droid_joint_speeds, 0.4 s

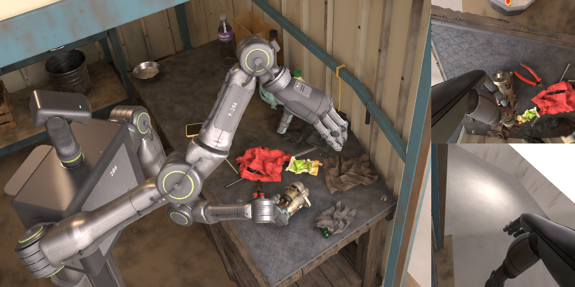R joints 119 1 38 12 -115 31, 704 97 846, 0 0 -100, 100 0 0, 114, tips 18 -13 147, 25 124 148, 5 125 149, -15 125 145, -33 123 122. L joints 12 1 103 -39 -108 -101, 501 436 133, 3 97 -25, -6 25 97, 0, tips 18 -45 148, 20 -65 149, 7 -52 87, -12 -48 78, -26 -47 70. Torso joints 869. Camera 902 -801 1727, -32 64 -70, 94 33 -13

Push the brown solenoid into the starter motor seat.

[0.00, 0.00, 0.01, 0.00, 0.00, 0.00, 0.00, 0.000, 0.000, 0.000, 0.000, 0.000, 0.000, 0.000, 0.000, 0.000, 0.000, 0.000, 0.000, 0.000, 0.000, 0.000, 0.03, 0.02, -0.13, 0.04, 0.05, 0.10, 1.00, 0.000, 0.000, 0.000, 0.000, 0.000, 0.000, 0.000, 0.000, 0.000, 0.000, 0.000, 0.000, 0.000, 0.000, 0.000, 0.000]
